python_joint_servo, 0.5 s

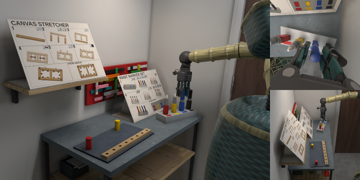R joints 146 49 22 85 -55 -77 20, 763 -557 960, -1 0 -100, -17 -99 0, 40. Torso joints 468. Base. Camera -167 715 1368, 71 -65 -25, -66 -75 5
arm.servo_j([2.544, 0.862, 0.381, 1.476, -0.956, -1.337, 0.342])
arm.gripper.move(0.040)
torso.move(0.468)
base.move(0.000, 0.000, 0.000)

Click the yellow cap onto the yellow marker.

arm.servo_j([2.575, 0.849, 0.396, 1.445, -0.937, -1.397, 0.333])
torso.move(0.467)
